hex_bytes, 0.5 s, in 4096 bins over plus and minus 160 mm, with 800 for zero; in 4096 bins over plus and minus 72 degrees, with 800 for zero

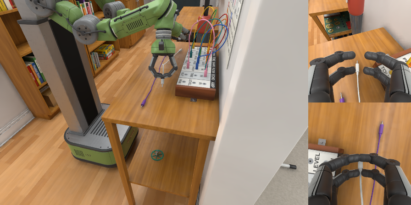R 20 363 620, -4 93 -38, -99 0 10, 0, tips 19 -4 131, 18 5 131, -18 11 130, -18 -8 130. L 141 334 1028, 50 60 63, 79 0 -62, 16, tips 18 16 131, 18 -16 131, -18 -16 131, -18 16 131. Base. Camera 1183, -3 61 79, 100 4 0

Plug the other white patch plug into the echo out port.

7F58057E67FD7D47FBFFF8008008008008008008008008008008008007EE7FA8047F7867809DDC800800800800800800800800800800800800800800800
